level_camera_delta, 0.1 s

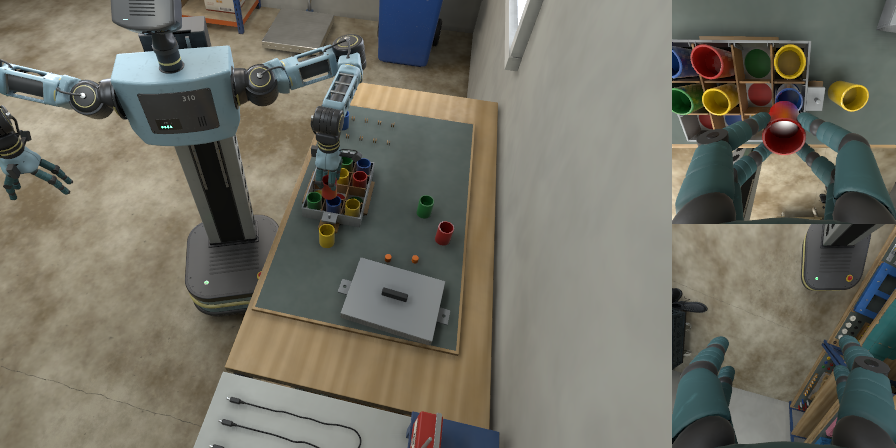R -776 903 803, 0 100 0, 99 0 15, 112, tips 19 -66 131, 19 66 131, -19 66 131, -19 -66 131. L -13 981 906, 0 100 -1, -23 -1 -97, 26, tips 19 21 130, 19 -21 130, -19 -20 130, -19 20 130. Base. Camera 1135, 1 80 61, 100 -1 0

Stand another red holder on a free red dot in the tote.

R500500500500500500500 L521503538501500500485t500492497i500514495m500514495r500487495 B500500500
